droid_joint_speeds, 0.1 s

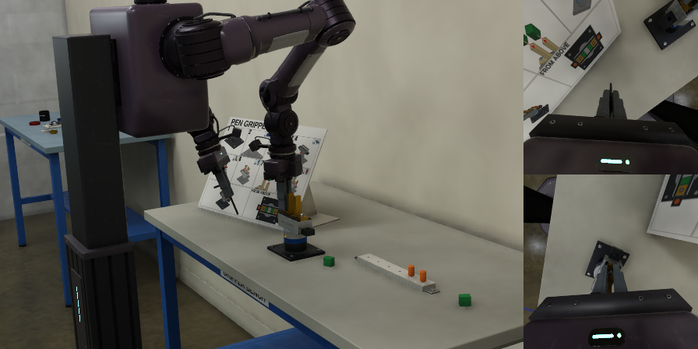R joints 100 1 -126 101 -53 3 -110, 373 18 114, 0 0 -100, 88 47 0, 9. L joints 79 84 -120 133 -36 -25 -100, 320 235 110, 25 -23 -94, -65 -76 1, 5. Torso joints 829. Base. Camera -551 -1636 621, 45 86 -22, 88 -47 -5

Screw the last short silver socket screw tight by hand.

[-0.32, 0.16, 0.35, -0.12, -0.41, -0.18, 1.94, 1.00, 0.00, 0.01, 0.00, 0.00, 0.00, 0.00, 0.00, 1.00, 0.000, 0.000, 0.000, 0.00]
